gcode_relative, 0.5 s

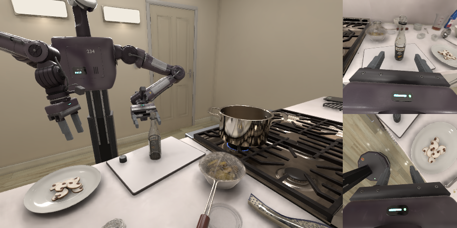R 490 -14 123, 8 19 -98, 94 -33 1, 55. L 464 261 118, 95 8 -29, 8 -100 0, 85. Camera 1143 174 384, -91 25 -32, 27 96 -2

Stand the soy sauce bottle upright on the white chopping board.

T1 G91 G1 X0.4 Y0.0 Z-0.2
T2 G91 G1 X-5.2 Y-0.8 Z3.4 A-0.1 B0.2 C-0.1 S85.1
